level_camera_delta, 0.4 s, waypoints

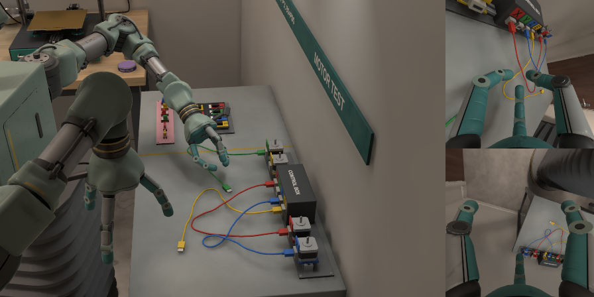R -179 617 717, 0 100 0, 13 0 99, 142, tips 0 -82 147, 71 41 147, -71 41 147. L -16 836 1212, 50 47 -73, 29 -88 -38, 26, tips 0 21 146, 18 -10 147, -18 -11 147. Base. Camera 914, -1 55 84, 100 1 0

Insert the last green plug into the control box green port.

R500500500 L491522530520514510500t500499499i500500500m500500500 B500500500
